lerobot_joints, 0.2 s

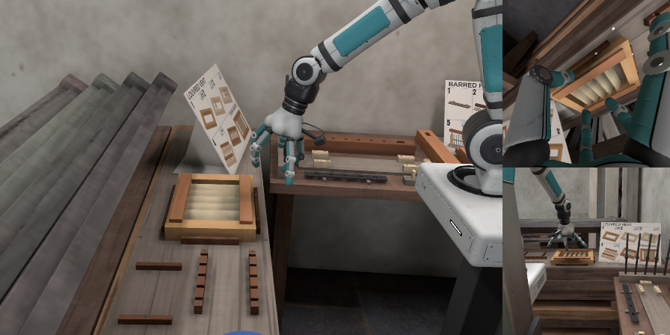R joints 19 9 123 11 31 -29, 536 -138 971, 32 0 -95, 95 1 32, 69, tips 0 -43 147, 112 -36 130, 25 35 146, -25 34 146, -113 -37 129. Torso joints 640. Camera 620 901 1446, -3 -90 -43, -100 2 4
{"j1.pos": 19.2, "j2.pos": 8.7, "j3.pos": 123.1, "j4.pos": 11.3, "j5.pos": 31.2, "j6.pos": -28.7, "grip.pos": 44, "thumb_x.pos": 0.0, "thumb_y.pos": -42.9, "thumb_z.pos": 146.6, "index_x.pos": 111.5, "index_y.pos": -36.3, "index_z.pos": 129.5, "middle_x.pos": 24.7, "middle_y.pos": 34.6, "middle_z.pos": 146.5, "ring_x.pos": -25.0, "ring_y.pos": 34.2, "ring_z.pos": 146.3, "little_x.pos": -113.0, "little_y.pos": -36.9, "little_z.pos": 128.9, "t1.pos": 639.6}

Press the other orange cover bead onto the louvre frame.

{"j1.pos": 19.8, "j2.pos": 6.4, "j3.pos": 124.7, "j4.pos": 13.7, "j5.pos": 31.0, "j6.pos": -31.1, "grip.pos": 44, "thumb_x.pos": 0.0, "thumb_y.pos": -43.0, "thumb_z.pos": 146.3, "index_x.pos": 112.4, "index_y.pos": -36.4, "index_z.pos": 128.9, "middle_x.pos": 24.9, "middle_y.pos": 35.1, "middle_z.pos": 146.4, "ring_x.pos": -25.0, "ring_y.pos": 34.9, "ring_z.pos": 146.0, "little_x.pos": -112.6, "little_y.pos": -37.0, "little_z.pos": 128.9, "t1.pos": 639.6}
